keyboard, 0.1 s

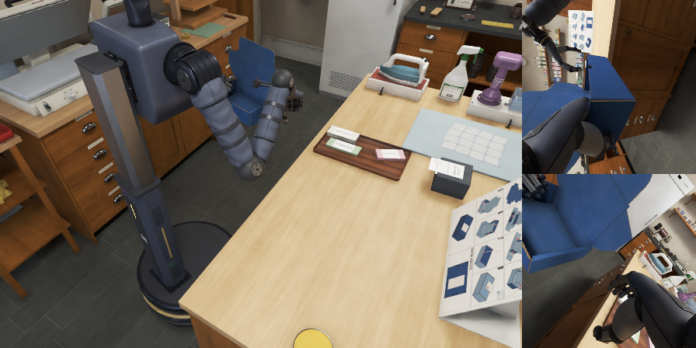R 98 747 1155, 8 100 -3, 32 0 95, 67, tips 15 6 125, 21 88 125, 4 89 125, -12 89 122, -28 91 109. L -169 799 1421, 46 75 48, -72 1 69, 3, tips 10 -39 122, 22 -57 124, 3 -58 125, -13 -59 121, -27 -62 109. Base. Camera 1799, -1 68 74, 100 1 0

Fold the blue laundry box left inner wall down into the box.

R> s1 L> x3 B 1 0 0.1
